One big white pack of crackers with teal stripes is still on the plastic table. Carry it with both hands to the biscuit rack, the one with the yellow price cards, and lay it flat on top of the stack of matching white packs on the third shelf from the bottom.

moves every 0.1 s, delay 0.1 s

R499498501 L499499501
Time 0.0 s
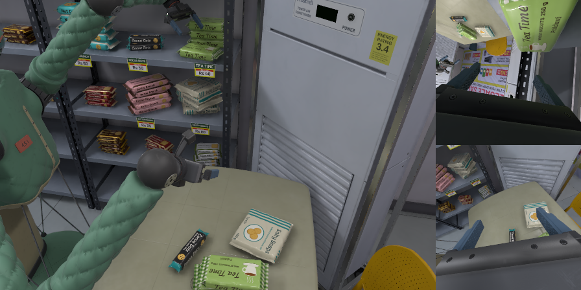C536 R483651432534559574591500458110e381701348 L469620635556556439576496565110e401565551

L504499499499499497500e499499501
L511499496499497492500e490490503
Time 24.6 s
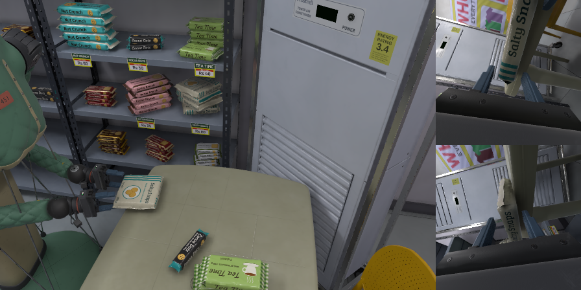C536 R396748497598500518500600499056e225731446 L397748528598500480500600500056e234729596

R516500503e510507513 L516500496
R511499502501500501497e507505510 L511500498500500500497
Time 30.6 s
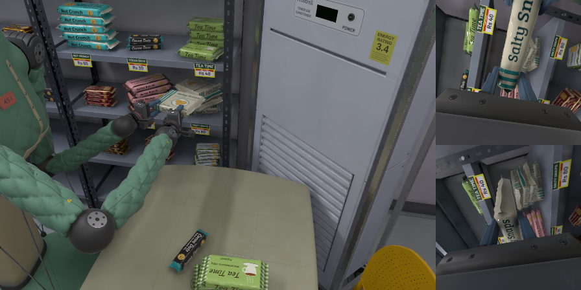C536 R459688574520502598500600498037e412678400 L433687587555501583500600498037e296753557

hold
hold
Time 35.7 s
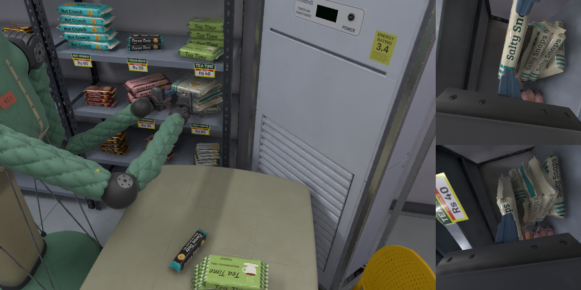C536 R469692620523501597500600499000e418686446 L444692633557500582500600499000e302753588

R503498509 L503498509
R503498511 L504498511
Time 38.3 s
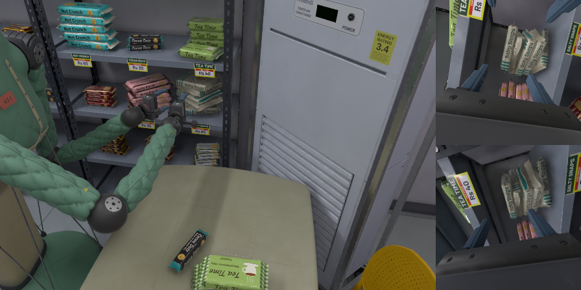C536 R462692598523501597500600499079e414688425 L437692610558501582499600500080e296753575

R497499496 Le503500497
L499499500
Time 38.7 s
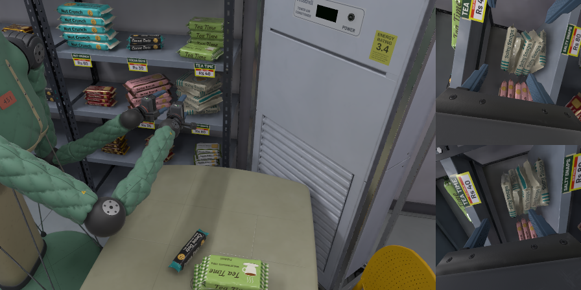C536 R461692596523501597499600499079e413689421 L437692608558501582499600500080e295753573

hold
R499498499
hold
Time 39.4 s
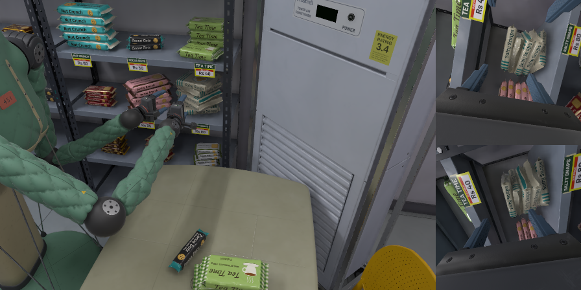C536 R461692596523501597499600499079e413688421 L437692608558501582499600500080e295753573

hold
hold
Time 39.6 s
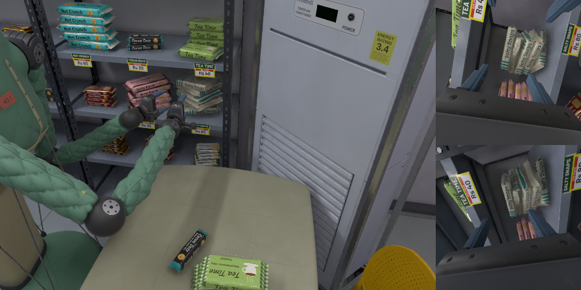C536 R461692596523501597499600499079e413688421 L437692608558501582499600500080e295753573

done
